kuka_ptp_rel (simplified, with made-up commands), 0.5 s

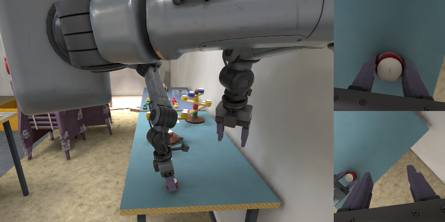R joints 97 55 -104 126 -71 -12 -46, 433 -217 1054, 23 10 -97, 42 -91 0, 62. L joints 76 -4 -127 98 -50 -33 -22, 318 -54 819, 22 -12 -97, -50 -87 -1, 46. Torso joints 512. Base. Camera -52 -558 1336, 53 78 -33, 83 -56 1

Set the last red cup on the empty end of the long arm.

R: PTP_REL {A1 0.04, A2 -0.13, A3 0.05, A4 -0.05, A5 -0.01, A6 0.05, A7 0.09}
L: PTP_REL {A1 2.72, A2 9.84, A3 -1.81, A4 14.22, A5 0.57, A6 -6.41, A7 -1.07}
L: GRIP(30.6)
